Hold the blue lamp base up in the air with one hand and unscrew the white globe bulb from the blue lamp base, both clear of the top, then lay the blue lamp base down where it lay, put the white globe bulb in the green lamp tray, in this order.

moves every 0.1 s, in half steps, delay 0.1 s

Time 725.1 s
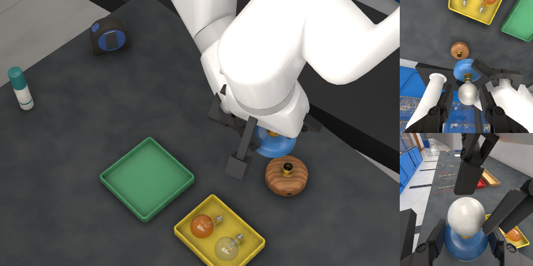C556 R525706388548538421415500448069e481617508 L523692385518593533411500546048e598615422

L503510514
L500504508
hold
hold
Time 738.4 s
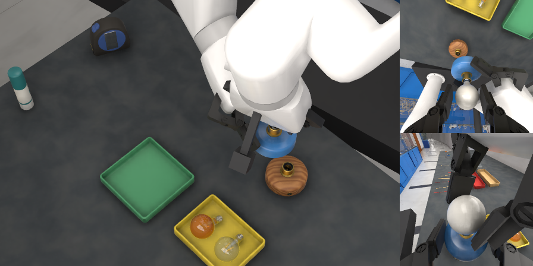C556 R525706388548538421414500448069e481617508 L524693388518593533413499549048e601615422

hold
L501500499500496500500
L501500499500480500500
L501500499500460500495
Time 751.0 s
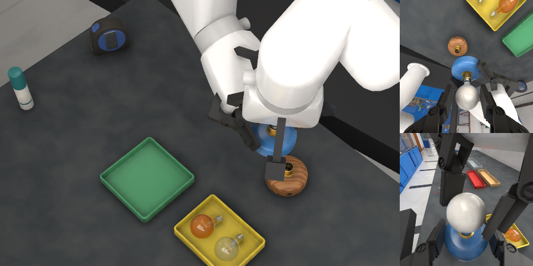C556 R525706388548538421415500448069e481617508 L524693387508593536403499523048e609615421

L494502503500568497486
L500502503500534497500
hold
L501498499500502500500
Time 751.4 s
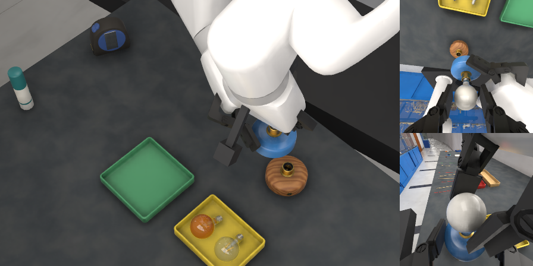C556 R525706388548538421415500448069e481617508 L523693388523593530420500559048e599615422

hold
L500500500
hold
hold
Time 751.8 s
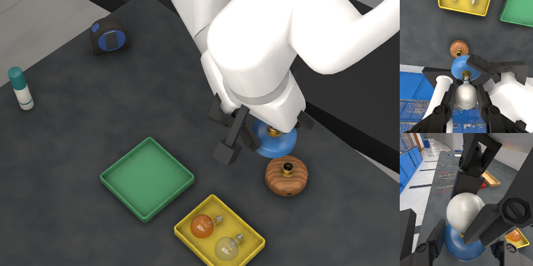C556 R525706388548538421415500448069e481617508 L523692388522593530420500560039e599615422

L500500500500496500500
L500500500500480500495
L501500499500460500500
L504500499500432500500
L504500499500412500500
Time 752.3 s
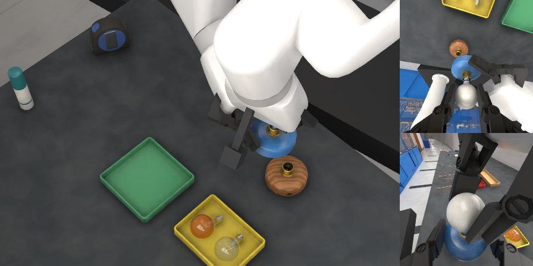C556 R525706388548538421415500448069e481617508 L523693388519593533413500549038e601615422

L507500499500402500500e585502496
L506500500500400500500
L507500502500400500500
L507500502500398500500
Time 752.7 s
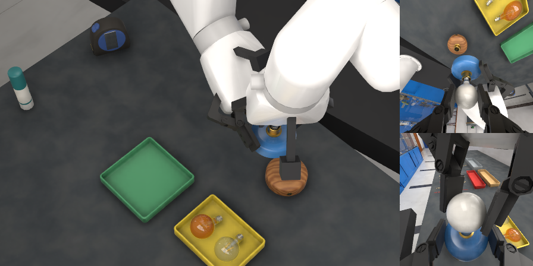C556 R525706388548538421415500448069e481617508 L524692387496593537401500488038e615615421

L506500503500400500500
L506500503500400500500
L504502504499400501500
L504502504499400501500e555526560
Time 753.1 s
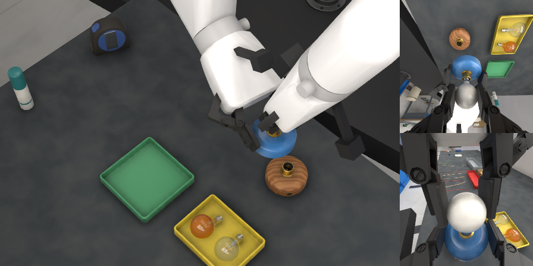C556 R525706388548538421415500448069e481617508 L525692388473593526432500427038e631619428

L501502504500400500500e540524564
L501500504500402500500e523520567
L500500506500418500500
L500498506499440501500
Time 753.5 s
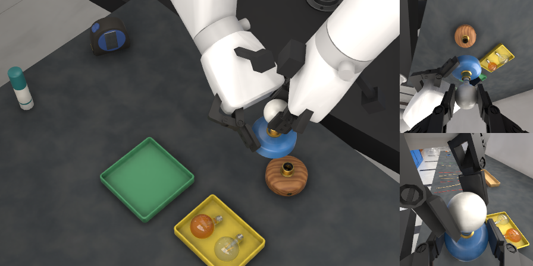C556 R525706388548538421415500448069e481617508 L526692389463593503493500400038e640623441

L499496501500468500500
L500492500500488500500
hold
hold
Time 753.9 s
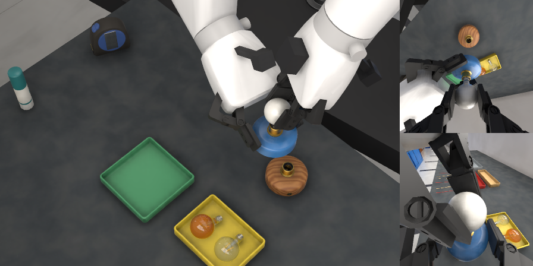C556 R525706388548538421415500448069e481617508 L526692389463593492521500402038e640625447

hold
hold
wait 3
L500498500
L500494500
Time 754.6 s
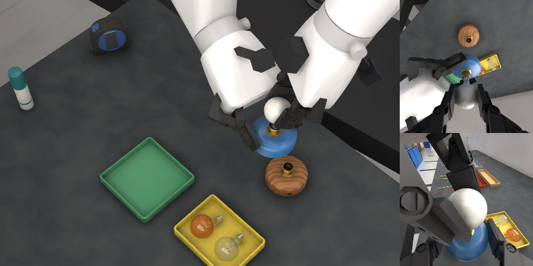C556 R525706388548538421415500448069e481617508 L526691389463593492521500402038e640625447

L500490500
R499500501 L501486501
R491504511500492500500 L514480503
R484510524500484500500 L527472502500502500500
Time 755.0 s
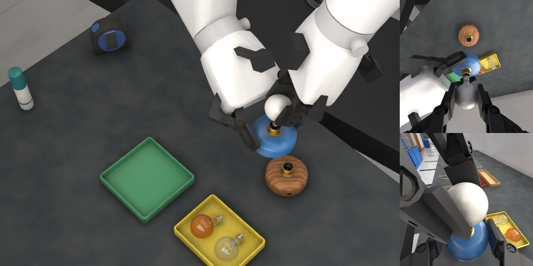C556 R525706388548538421415500448069e481617508 L526689389463593492521500402038e640625448

R471520539501474501500 L533468499496514499500
R468528550501466501500 L526472498490530498500
R459538559501462501500 L501484499484548498500
R462542562500460500500 L476502498482558495500e498484455
